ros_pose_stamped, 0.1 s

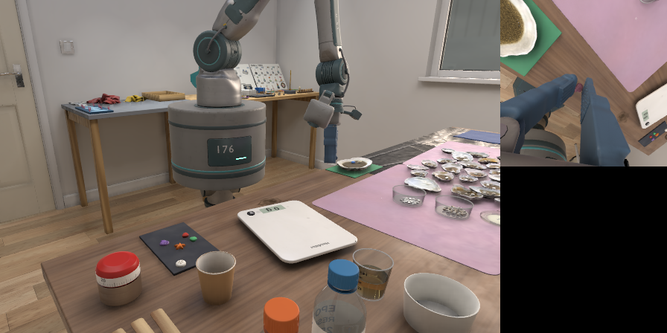R 344 253 68, 23 -9 -97, 75 -62 24, 13. Base. Camera 1151 -274 346, -90 31 -31, 33 94 0
pose: {position: {x: 0.3436, y: 0.2534, z: 0.0682}, orientation: {x: 0.895, y: 0.428, z: 0.085, w: 0.093}}
gripper: {position: 0.0130}
base: {forward: 0.0000, left: 0.0000, turn_left: 0.000}

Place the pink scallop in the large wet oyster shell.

pose: {position: {x: 0.3235, y: 0.3128, z: 0.0628}, orientation: {x: 0.795, y: 0.584, z: 0.112, w: 0.119}}
gripper: {position: 0.0116}
base: {forward: 0.0002, left: 0.0001, turn_left: 0.000}
